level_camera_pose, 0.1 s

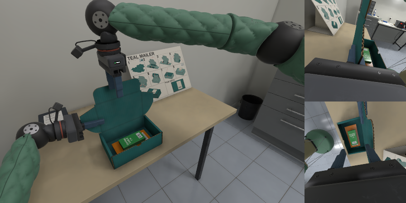R -129 235 447, 0 100 0, -55 0 84, 60. L -211 376 456, 82 17 54, 55 0 -84, 3. Base. Camera 504, -1 54 84, 100 2 0
R468559362500600500445500584060 L447594364582517554555500416003 B500500500

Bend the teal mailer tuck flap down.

R463553370500600500445500584060 L447594364582517554555500416000
